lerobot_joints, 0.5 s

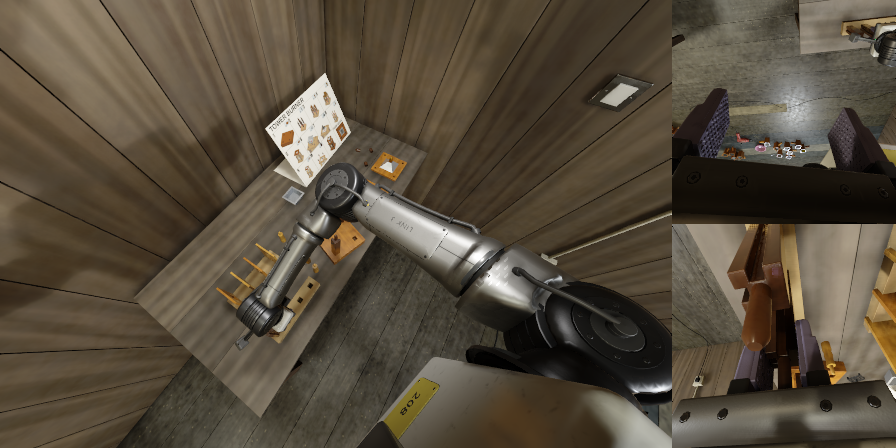R joints 75 3 -119 98 68 -72 -2, 365 34 944, 4 -13 -99, 96 28 1, 24. L joints 160 68 -127 115 123 -107 44, 352 380 1466, 0 0 -100, 0 -100 0, 94. Torso joints 523. Base. Head -40 63. Camera 208 -41 1652, 35 -29 -89, -65 -76 0
{"right_j1.pos": 74.6, "right_j2.pos": 3.5, "right_j3.pos": -118.7, "right_j4.pos": 98.4, "right_j5.pos": 67.7, "right_j6.pos": -72.3, "right_j7.pos": -2.2, "right_grip.pos": 25, "left_j1.pos": 159.9, "left_j2.pos": 68.3, "left_j3.pos": -126.9, "left_j4.pos": 115.0, "left_j5.pos": 123.2, "left_j6.pos": -107.3, "left_j7.pos": 43.8, "left_grip.pos": 100, "t1.pos": 522.8, "forward.pos": 0.0, "left.pos": 0.0, "turn_left.pos": 0.0, "pan.pos": -40.2, "tilt.pos": 62.9}

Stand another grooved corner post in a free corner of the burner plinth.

{"right_j1.pos": 78.3, "right_j2.pos": 5.7, "right_j3.pos": -117.4, "right_j4.pos": 103.4, "right_j5.pos": 70.6, "right_j6.pos": -73.7, "right_j7.pos": -1.2, "right_grip.pos": 0, "left_j1.pos": 159.8, "left_j2.pos": 68.4, "left_j3.pos": -126.9, "left_j4.pos": 115.2, "left_j5.pos": 123.1, "left_j6.pos": -107.2, "left_j7.pos": 43.9, "left_grip.pos": 100, "t1.pos": 524.2, "forward.pos": 0.0, "left.pos": 0.0, "turn_left.pos": 0.0, "pan.pos": -40.1, "tilt.pos": 62.9}
